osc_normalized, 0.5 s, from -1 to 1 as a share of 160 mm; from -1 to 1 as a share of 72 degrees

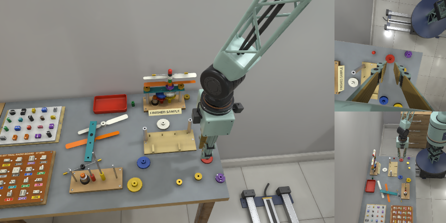R 206 -650 78, 1 -1 -100, 51 86 0, 29. Base. Camera 600 -331 879, -37 -51 -78, -81 58 1

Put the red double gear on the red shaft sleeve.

[-0.081, 0.031, -0.077, 0.000, 0.000, 0.000, 0.67, 0.000, 0.000, 0.000]
